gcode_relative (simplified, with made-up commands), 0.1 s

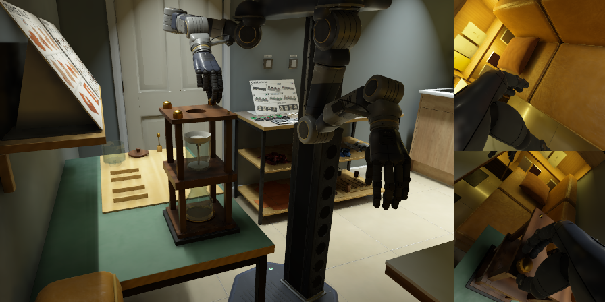R 357 -10 390, 0 -1 -100, 20 98 -1, 33, tips 14 23 124, 24 71 125, 6 71 126, -10 40 66, -22 39 59. L 223 481 237, 0 0 -100, -70 -72 0, 96, tips 15 12 123, 21 -106 124, 4 -106 125, -13 -107 122, -28 -104 102. Base. Camera 853 857 547, -51 -80 -32, -85 53 0

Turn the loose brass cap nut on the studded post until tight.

T1 G91 G1 X-0.1 Y-0.3 Z-0.5 A0.0 B0.0 C8.5 S32.8
